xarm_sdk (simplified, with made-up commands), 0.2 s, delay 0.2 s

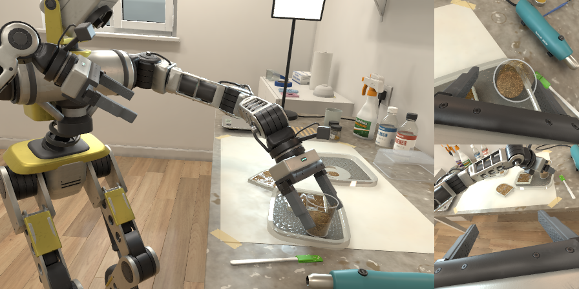R 354 -20 217, 35 78 -53, 87 -48 -13, 110. L 692 200 45, 70 0 -71, 0 -100 0, 98. Camera 948 -367 381, -66 67 -34, 70 71 6
right.set_servo_cartesian([354.0, -20.1, 216.7, -165.8, -57.2, 49.0])
right.set_gripper_position(850)
left.set_servo_cartesian([692.1, 199.9, 45.3, 179.8, -44.7, 0.4])
left.set_gripper_position(757)

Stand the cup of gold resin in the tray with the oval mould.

right.set_servo_cartesian([353.9, -20.3, 216.7, -165.8, -57.2, 48.9])
left.set_servo_cartesian([700.4, 200.4, 34.8, 179.9, -44.9, 0.4])
left.set_gripper_position(723)
